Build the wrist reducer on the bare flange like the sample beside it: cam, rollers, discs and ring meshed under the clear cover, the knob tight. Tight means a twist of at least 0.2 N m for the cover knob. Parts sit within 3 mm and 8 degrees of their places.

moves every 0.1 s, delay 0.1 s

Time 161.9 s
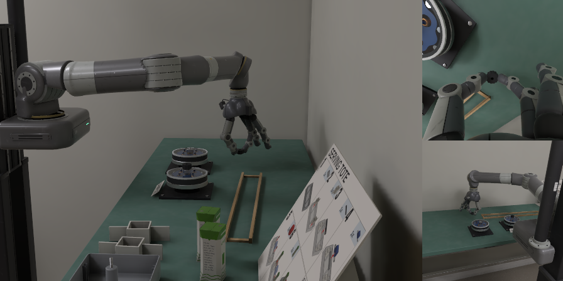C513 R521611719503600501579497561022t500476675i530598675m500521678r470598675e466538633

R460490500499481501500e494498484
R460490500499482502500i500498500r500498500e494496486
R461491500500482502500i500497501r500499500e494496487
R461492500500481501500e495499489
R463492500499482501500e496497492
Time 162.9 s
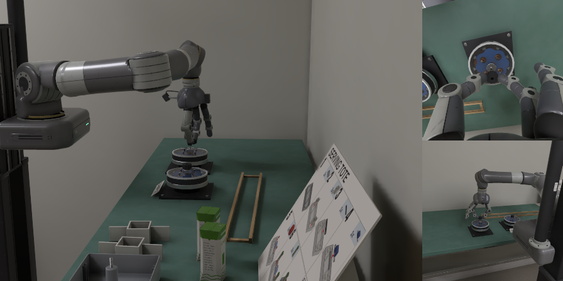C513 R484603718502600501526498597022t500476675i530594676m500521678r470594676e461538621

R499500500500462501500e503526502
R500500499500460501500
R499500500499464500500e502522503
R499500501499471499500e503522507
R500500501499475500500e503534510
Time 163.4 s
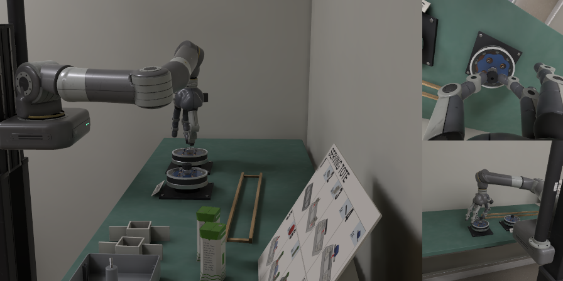C513 R482603719500600502459499591022t500476675i530594676m500521678r470594676e463552622

R500501500499479500500e501545512
R500504500500488500500
R500505500
R500503500
hold
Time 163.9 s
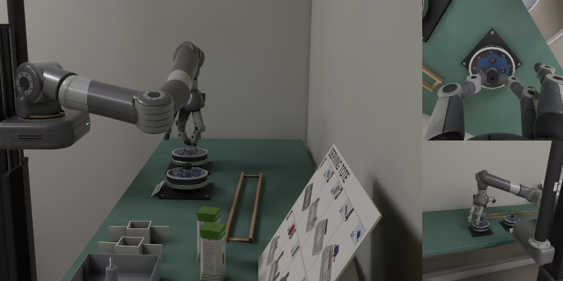C513 R482604719499600502437498578022t500476675i530594676m500521678r470594676e463565626

R500501500
hold
hold
hold
R500501500500500501500t500517494i500502499m500474489r500502499e500505502
R500503500t500521491m500468485e500508504
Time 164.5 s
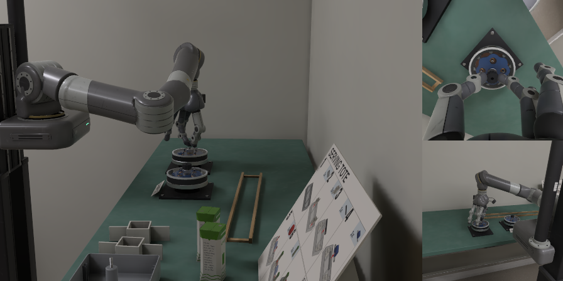C513 R482605719499600501438499578021t500476675i530594676m500521678r470594676e463566626

R500505500500500501500t500522491i500501500m500467484r500501500
R500505500
Ri500499501r500499501
R500501500500504500500
R500501500500522500500
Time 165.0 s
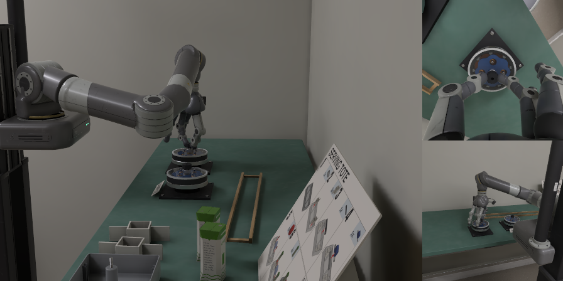C513 R482606719498600501438498579020t500477675i530596676m500520677r470596676e462568626

R500501500500541500500e500482492
R500501500500549500500
R501501500500550500500e499475490
R501501499501550500500
R501501499501550499500e498474493
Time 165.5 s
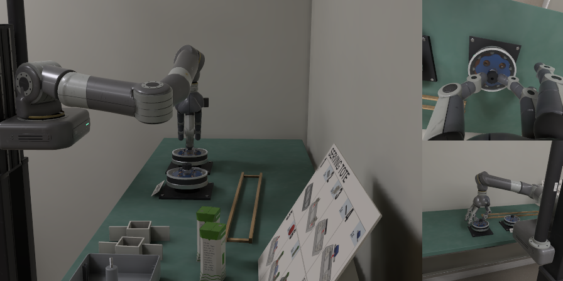C513 R483607719500600502515498599020t500477675i530595677m500520677r470595676e462553622

R501501499500549499500
R501500499501550500500e497470495
R501500499501550500500e497472497
R501501499501550500500
R500501499501550500500e496467502
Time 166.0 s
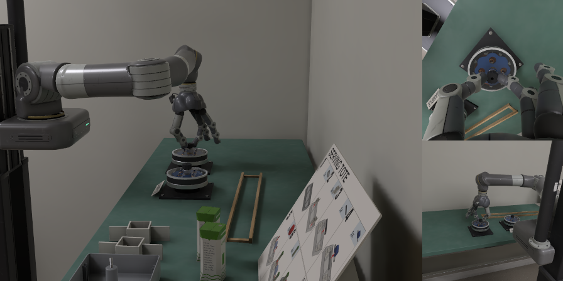C513 R483607719503600502590497544020t500477675i530595677m500520677r470595676e461536621

R500500499500550500500e496469504
R500501499500549500500
R500501499501549500500e494467507
R500501498501550500500e494470509
R500501499500550500500
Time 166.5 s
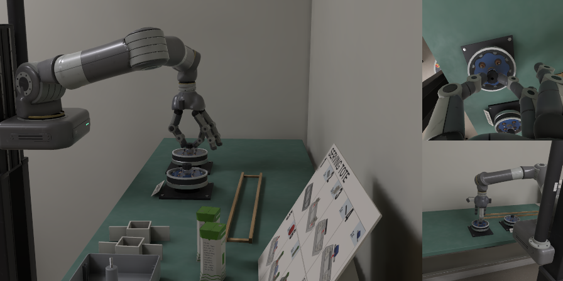C513 R483607718503600499587497450020t500477675i530595677m500520677r470595676e458517625

R500501499500550500500e492467513
R499501499500550499500e492471513
R499501499500550500500
R499501499500550500500e491472516
R499501499500549500500
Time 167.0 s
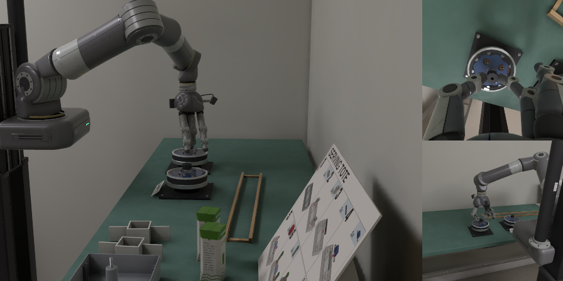C513 R483607718501600497507497400020t500477675i530595677m500520677r470595676e453500633

R499501499500549500500
R499501499500550500500e489476518
R499501499500550500500
R499501499500550500500
R499501500500549500500e489481518
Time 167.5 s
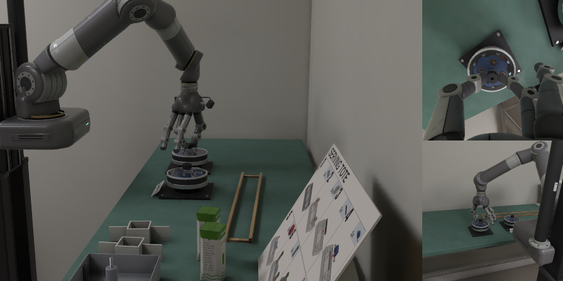C513 R483607718499600497422498438020t500477675i530595677m500520677r470595676e447486644

R499501500500549500500
R499501500500550500500
R499501500500550500500
R499501500500550500500e489487517
R499501500500550500500
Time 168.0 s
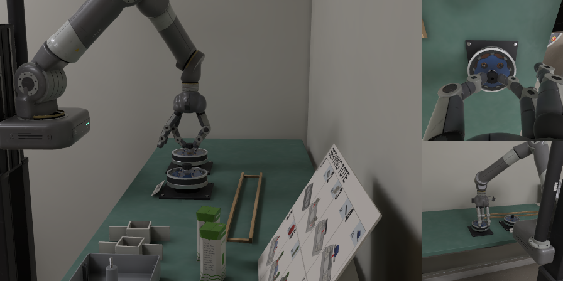C513 R483607718498600499402498521020t500477675i530595677m500520677r470595676e441478653

R500501500500549500500
R500501500500549500500
R500501500500549500500
R500501500500549500500e492494510
R500501500500546500500e496497503
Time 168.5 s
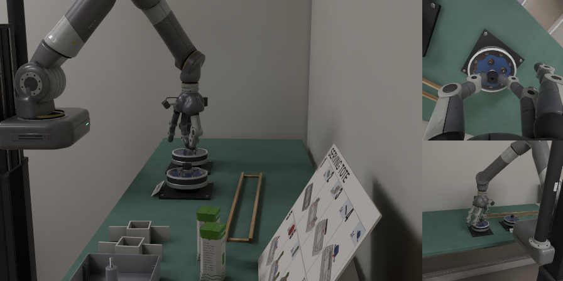C513 R483607719499600502471498596020t500477675i530595677m500520677r470595676e434471663

R500501500500529500500
hold
hold
R500501500501500500500t500518493m500473489
Rt500507498m500489497e502502495
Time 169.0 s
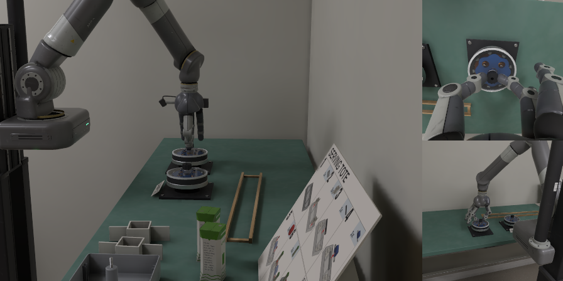C513 R483607719499600503507497600020t500477675i530595677m500520677r470595676e433470664

R500501500500498500500t500499500m500501500
R500501500500492500500t500498500m500502500
R500501500500475500500t500497500m500502500
R500501500500457500500t500496500m500503500
R500501500500450500500
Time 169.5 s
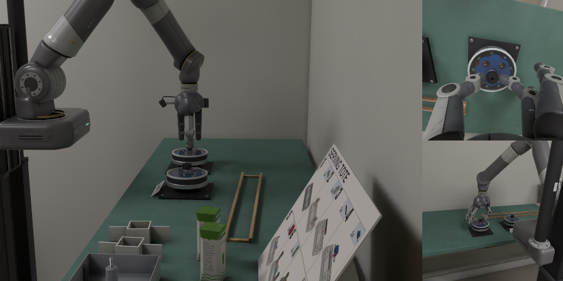C513 R483607719499600503480497598027t500473675i530595677m500523678r470595676e436473659

R499500500500450500500i500508496m500503500r500508496e518518474
R499500500500451500500i500517491m500503500r500517491e520523469
R501500499500451500500t500499500i500521487r500517490
R501500500500450500500i500518487r500516489e515520480
R500500501500451499500r500513490
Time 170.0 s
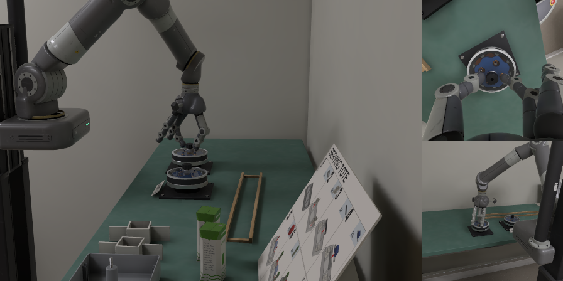C513 R482607718497600501408497538033t500471675i530614666m500527678r470611667e445484645

R500501499500451499500i500508493r500510492e513522482
R499500499500451500500i500509492r500506495
R500500500500451500500i500509492r500503497e513525483
R500500500499451500500t500499500r500502498
R500501500500451500500e512526485
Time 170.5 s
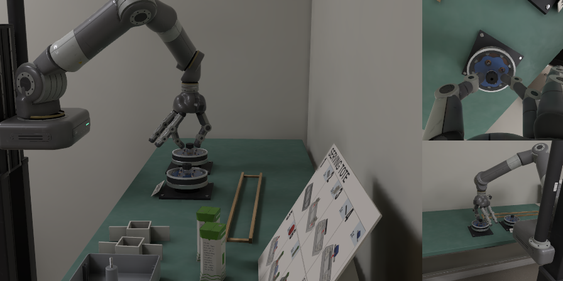C513 R482607718498600498416497445034t500470675i530622659m500528678r470623658e452496636

R500501500500451500500i500503497
R500500499500454500500i500502498
R500500500500457500500
R500500500500457499500
R500500499500454499500e507527488
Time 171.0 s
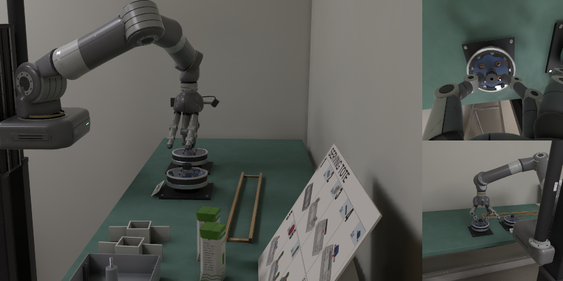C513 R483607718501600497492497400035t500470675i530623658m500528678r470624657e456509629

R500500499500451500500
R500501500500451500500e507533489
R500501500500450500500
R500500500499450500500e506534493
R500500500499451500500
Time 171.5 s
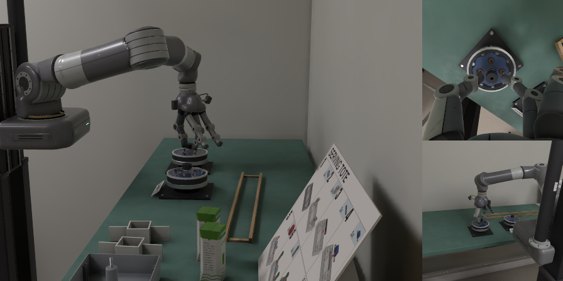C513 R483607718503600499577497436035t500470675i530623658m500528678r470624657e460528622

R500501501500451500500e504534495
R500500500500451500500e503536495
R500500500500451500500
R500500500500451500500e502533501
R500500500499450500500
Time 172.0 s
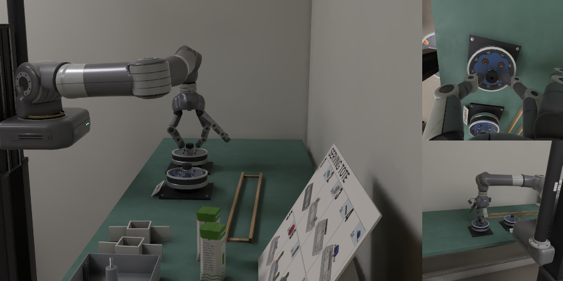C513 R483607718502600502596497527035t500470675i530623658m500528678r470624657e461547620

R500501500499450500500e501532503
R500501501500451499500
R500501501500451499500e500528506
R500500500499451500500e501526510
R499500500499451500500
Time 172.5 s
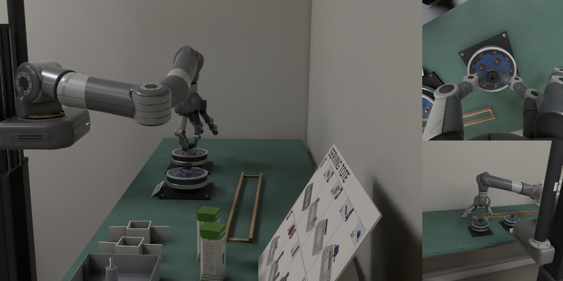C513 R483607718500600504532496595035t500470675i530623658m500528678r470624657e462564623

R499500501499450500500e500524510
R499500500499451499500
R500501501499451499500e500521513
R500500501499464500500
R500500500500485500500
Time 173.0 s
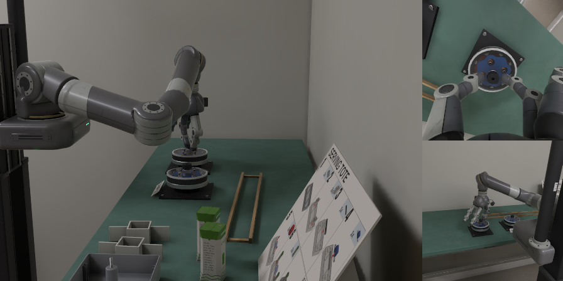C513 R483607719498600502442497581035t500470675i530623658m500528678r470624657e461576629

hold
hold
Ri500502498
Rt500504500m500495500
hold
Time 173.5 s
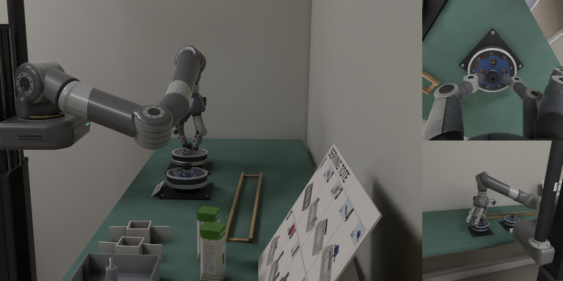C513 R483607718498600502437497577034t500470675i530623659m500527678r470624657e461576629

Rt500504500i500502498m500495500
Rt500504500m500495500
Rt500504500m500499500
Rt500504501m500501500
Rt500504499i500502498m500491497r500499501
Rt500512495i500499501m500477491r500495505
Rt500519491i500496504m500466484r500493506
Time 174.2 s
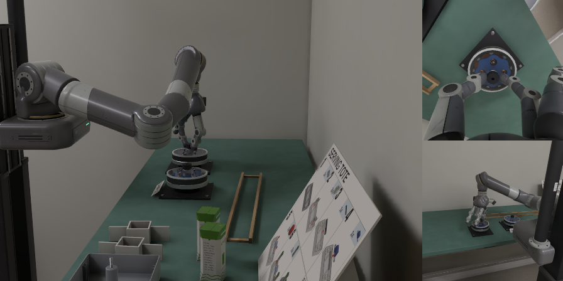C513 R483607718498600502437497577023t500476676i530621660m500522678r470624657e461576629

Rt500520491i500493506m500466484r500493506
R500499500499514500500t500521491i500492506m500466484r500492506
R500499500499536500500i500492506r500492506e503481495
R500499500499548500500i500493505r500492506
R501499500500550500500r500492505e501476489
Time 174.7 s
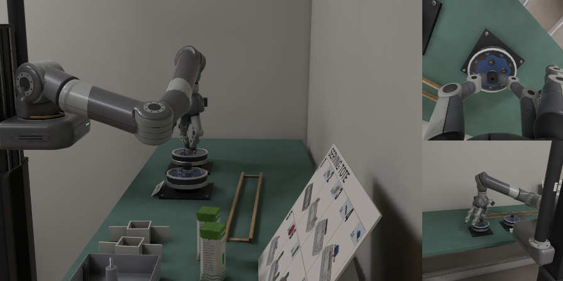C513 R483607719498600501468498595020t500477675i530611668m500520677r470612667e462569626

R501499500501550500500r500493504
R501499499501550499500e500474492
R501499499500550499500r500494503
R501499499500550500500r500494503e500472495
R501499499501550500500r500494503
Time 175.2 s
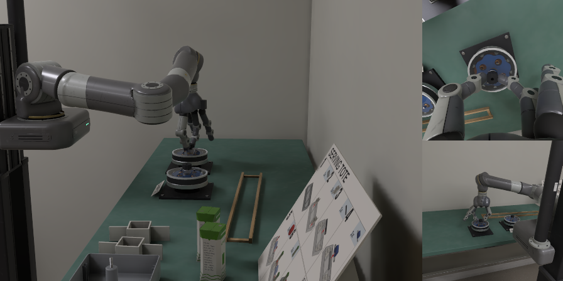C513 R483607719501600502561498579020t500477675i530608670m500520677r470602673e462553622

R501499499501550500500r500495502e498469495
R501499499500549499500r500496502e499468500
R501499499500550500500
R501499499500550500500e497465502
R500499498500549499500e496468503
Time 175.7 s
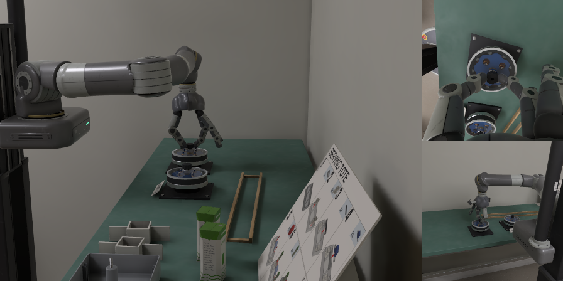C513 R483607719502600500600498494020t500477675i530608670m500520677r470596676e461534622

R500499498500549499500
R500499499500550500500e495467507
R500499499501550500500
R500499499501550500500e493468509
R500499499500550500500e493469511
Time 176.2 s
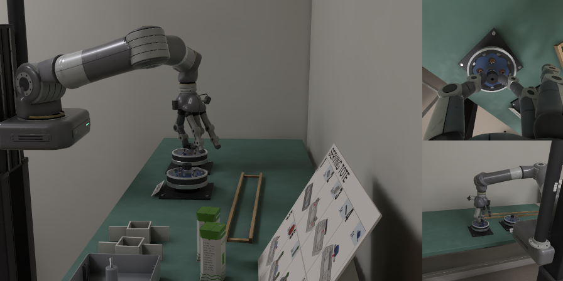C513 R483607718502600498551497414020t500476675i530608670m500520677r470595676e458516626

R500499499500550500500e492469513
R499499499500549499500e491470514
R499499499500549500500
R499499499500550500500e490473515
R499499499499550500500
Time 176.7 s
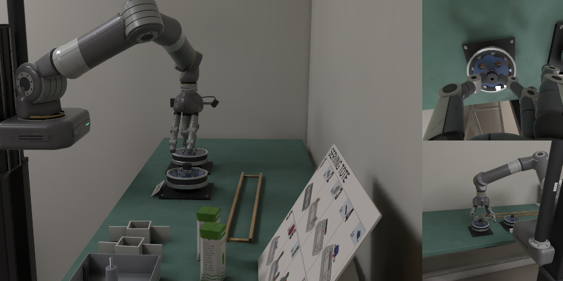C513 R483607718500600497458497410020t500476675i530608670m500520677r470595676e453499634

R499499500500549500500e489475517
R499499500500549500500
R499499500500550500500e488477517
R499499500500550500500
R500499500500550500500
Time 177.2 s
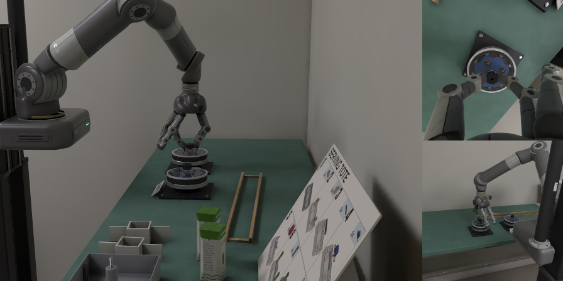C513 R482607718497600498401497484020t500476675i530608670m500520677r470595676e447486644

R500499500500549500500e487481519
R500499500500549499500
R500499500500550499500e487484518
R500499500499550500500
R500499500500550500500
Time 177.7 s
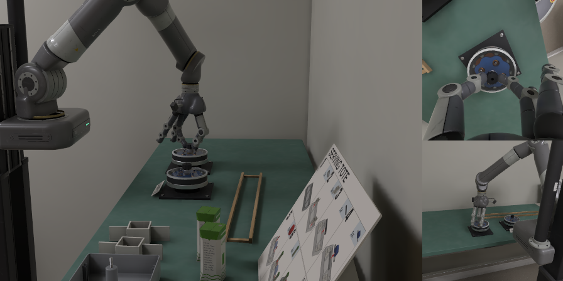C513 R482607719498600501432498573020t500476675i530608670m500520677r470595676e440476655

R500499500500549500500
R500498500500549500500t500522491m500468485r500499500
R500498500500536500500
R500498500500515499500
hold
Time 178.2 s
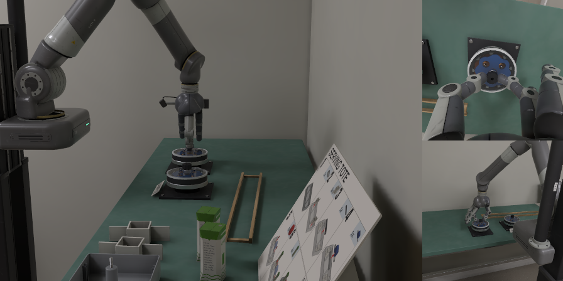C513 R483607719499600503506498600020t500476675i530608670m500520677r470594676e434471663

hold
hold
Rt500521492m500469486
R500499500500501501500t500510497m500485495
R500499500500502501500t500499500m500499500
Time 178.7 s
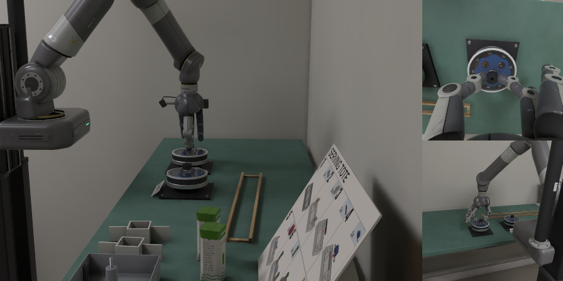C513 R483607719499600503507497600021t500476675i530608670m500520678r470594676e434471663

R500499500500499500500t500499500m500501500
R500499500500493500500t500498500m500502500
R500500499500476500500t500497499m500503499e507506489
R500500500500458500500t500497499m500504499
R500500499500451500500t500497500
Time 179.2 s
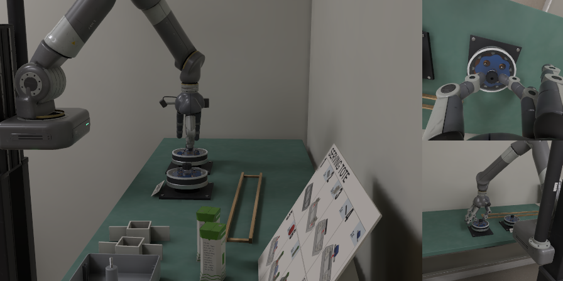C513 R483607719498600502471497596029t500472675i530608670m500524677r470594676e437473659

R499501500500450500500t500499500i500508495m500504500r500514493e518518474
R499500500500450500500t500499501i500509493r500517491e521524469
R501500499500451500500m500502501r500517490
R500500500500451500500i500505496r500516489
R499500501500450500500r500513490e514522481
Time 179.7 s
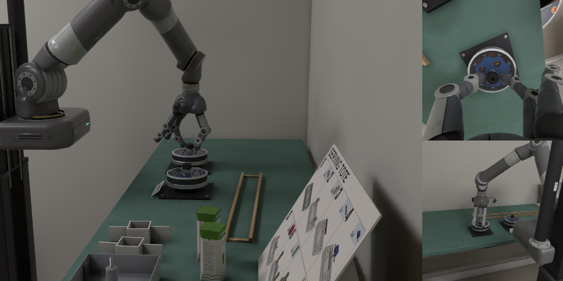C513 R482607718497600500405497530035t500470676i530613667m500528678r470615665e445484646

R500500500500450501500i500506495r500509493
R500501498500451501500i500505496r500505496
R500501500500451500500i500505496e512524483
R499500500500451500500
R500500499500451500500i500505496e511526484
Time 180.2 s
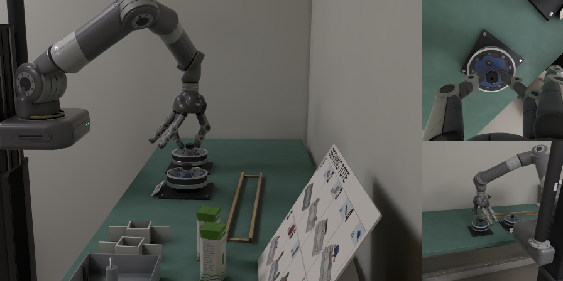C513 R482607718498600497422496438035t500470676i530617664m500528678r470624658e452497636

R500500500500452500500i500505496
R500501500500455500500i500505496
R500500500500457500500i500505495
R500500500500457501500
R500500500500454501500e507526488
